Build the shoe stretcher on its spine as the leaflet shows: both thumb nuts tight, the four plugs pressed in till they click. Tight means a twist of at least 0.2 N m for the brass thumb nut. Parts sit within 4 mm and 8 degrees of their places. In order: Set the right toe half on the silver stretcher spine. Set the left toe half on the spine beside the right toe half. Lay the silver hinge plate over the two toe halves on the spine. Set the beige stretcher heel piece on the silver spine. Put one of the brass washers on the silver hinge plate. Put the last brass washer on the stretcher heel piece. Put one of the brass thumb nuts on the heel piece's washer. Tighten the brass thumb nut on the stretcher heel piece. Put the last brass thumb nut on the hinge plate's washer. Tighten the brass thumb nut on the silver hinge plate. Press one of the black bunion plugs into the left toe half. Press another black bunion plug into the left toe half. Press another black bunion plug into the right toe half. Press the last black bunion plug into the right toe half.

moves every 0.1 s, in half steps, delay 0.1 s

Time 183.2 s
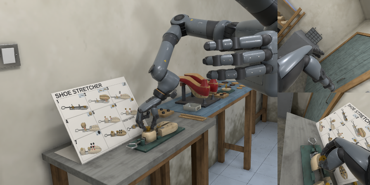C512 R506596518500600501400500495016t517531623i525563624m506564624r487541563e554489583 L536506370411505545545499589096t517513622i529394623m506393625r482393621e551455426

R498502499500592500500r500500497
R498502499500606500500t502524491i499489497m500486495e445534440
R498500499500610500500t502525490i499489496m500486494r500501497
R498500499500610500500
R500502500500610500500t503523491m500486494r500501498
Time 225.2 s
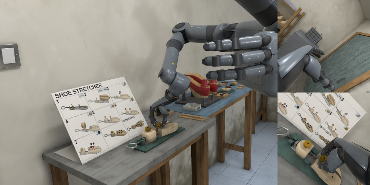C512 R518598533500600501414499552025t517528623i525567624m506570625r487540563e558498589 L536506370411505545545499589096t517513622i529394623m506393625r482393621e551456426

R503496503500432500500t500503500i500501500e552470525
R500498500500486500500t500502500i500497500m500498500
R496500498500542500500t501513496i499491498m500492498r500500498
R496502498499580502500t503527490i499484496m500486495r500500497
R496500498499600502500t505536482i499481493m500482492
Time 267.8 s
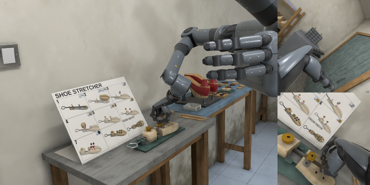C512 R522601546498600504424496565004t516531607i525559609m506545564r487542557e570505597 L536506370411505545545499589096t517513622i529394623m506393625r482393621e551455426

hold
Rt503508498i499491495r500501500
hold
hold
hold
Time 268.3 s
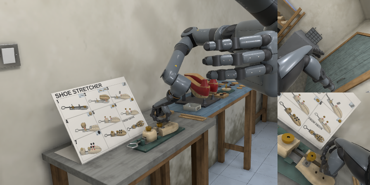C512 R522601546498600504424496565004t517531607i525559609m506545564r486543556e570505597 L536506370411505545545499589096t517513622i529394623m506393625r482393621e551455426

R500504500
R500508500
R499512502
R499512502
R500510500
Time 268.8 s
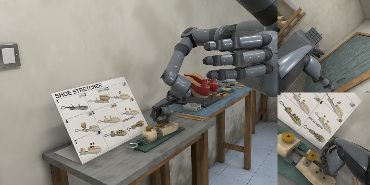C512 R522602546498600504424496565004t517531607i525559609m506545564r486543556e570506597 L536506370411505545545499589096t517513622i529394623m506393625r482393621e551455426

R500512500
R499514502
hold
R499512502
R499512502
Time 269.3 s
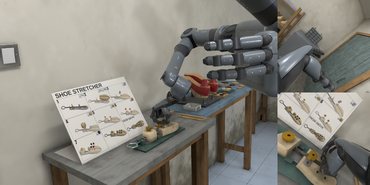C512 R522603546498600504424496565004t517531607i525559608m506545564r486543556e569506596 L536506370411505545545499589096t517513622i529394623m506393625r482393621e551455426

R499512502
R499512502
R499514502
hold
R501516503
hold
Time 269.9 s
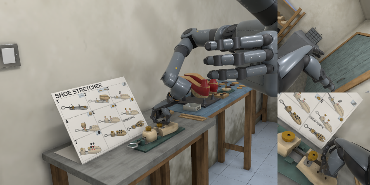C512 R521604546498600504424496565005t516531607i525559608m506545564r486543556e569507596 L536506370411505545545499589096t517513622i529394623m506393625r482393621e551455426

hold
R501512503t501506498i499494497
R502508501t501502499i500498499
R502504501t500499500i500501500
R499498502t500498500i500501500
R499484502t500497500i500502500
R500468500t500497500i500502500
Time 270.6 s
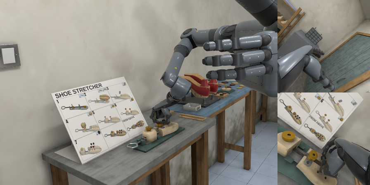C512 R521604546498600504424496565006t516530606i525560608m506545564r486543556e569507596 L536506370411505545545499589096t517513622i529394623m506393625r482393621e551456426

R502462501t500499500i500504500m500499502r500499502
R501464507t500500501i500503501m500500506r500498506
R498468530498498499500t501501501i500503501m500499507r500497507
R496474559t501500501m500499507r500498506
R497482592498498499500m500500505r500499505
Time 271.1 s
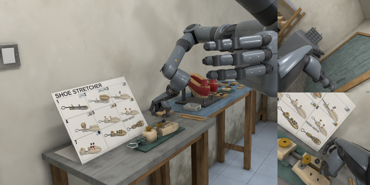C512 R521595549499600504424497565010t516528607i526564609m506544569r487541561e575500599 L536506370411505545545499589096t517513622i529394623m506393625r482393621e551455426

R499490615496496498500i500501500m500500504r500500503
R500492622496496498500
R504494623498496499500t500499500i500501500
R512498623498496499500
R525502620498496499500
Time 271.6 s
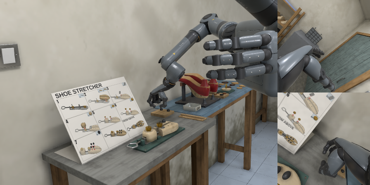C512 R521592579500600501422499562011t517527607i526565609m506543575r487540566e598488602 L536506370411505545545499589096t517513622i529394623m506393625r482393621e551455426

R540506615
R550508611499498502500i500501500
R557514605499496502500e542482490
R556520594500496500500e529490493
R541528568500498500500
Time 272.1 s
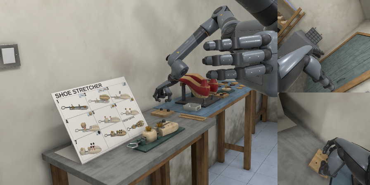C512 R533594610500600500420500560012t517527607i526566609m506543575r487540566e612481600 L536506370411505545545499589096t517513622i529394623m506393625r482393621e551455426

R525534539500498500500
R511524516
hold
R500498500
R500498500
